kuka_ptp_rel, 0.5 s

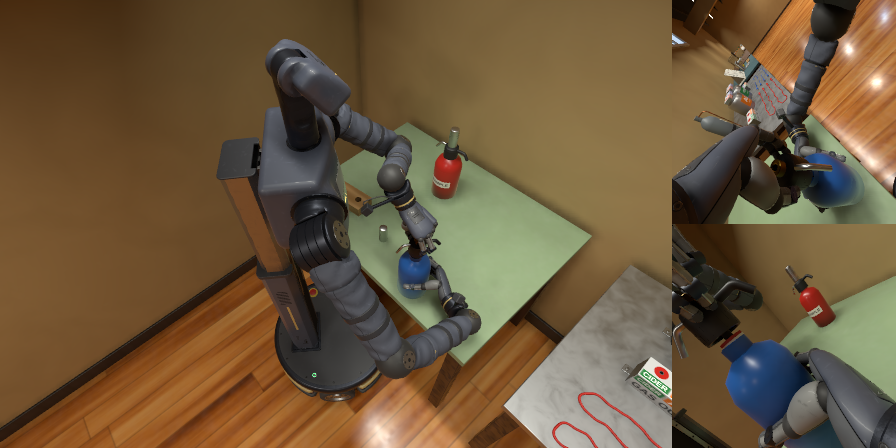R joints 27 33 -62 68 136 -80 -38, 317 -75 861, -87 47 -17, 46 88 9, 95, tips 15 -8 124, 21 106 124, 4 98 125, -12 99 122, -28 96 107. L joints 47 12 -74 133 27 -97 34, 320 -77 1016, 14 6 -99, -52 85 -2, 41, tips 15 -17 124, 24 -74 125, 5 -73 125, -10 -42 56, -22 -42 51. Torso joints 779. Base. Camera 140 -681 1933, -4 61 -79, 99 -5 -9

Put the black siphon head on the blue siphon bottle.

R: PTP_REL {A1 0.03, A2 -0.05, A3 0.00, A4 -0.12, A5 0.01, A6 -0.07, A7 -0.03}
R: GRIP(80.2)
R: SET_thumb({thumb_x -0.2, thumb_y -1.1, thumb_z 0.0})
R: SET_little({little_x 1.0, little_y -0.7, little_z 0.8})
L: PTP_REL {A1 -1.67, A2 1.70, A3 -2.13, A4 -1.33, A5 -2.21, A6 3.89, A7 -1.31}
L: GRIP(26.5)
